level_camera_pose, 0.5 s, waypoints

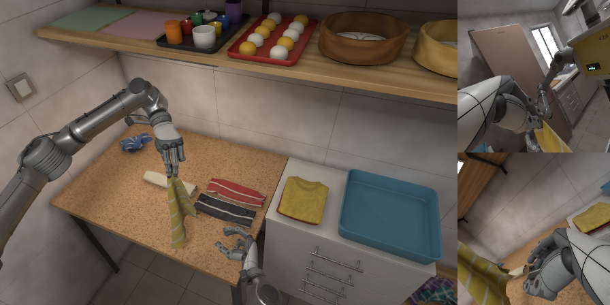R -60 816 452, -81 24 53, 55 0 84, 30, tips 15 28 134, 26 74 135, 7 74 135, -11 44 71. L -198 599 547, 10 86 -50, -51 48 72, 0, tips 17 -43 136, 26 -51 135, 8 -53 136, -11 -47 60. Base. Camera 1806, -4 69 72, 100 5 0
R485704363419524553555500584030t500500500i500500500m500500500r500500500 L450650387510586450449548572000t500500500i500500500m500500500r500500500 B500500500

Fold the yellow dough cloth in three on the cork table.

R486704374409516537536489593018t500506499i500496500m500497499r500499500 Lt503478492i496509496m497509495 B499500500
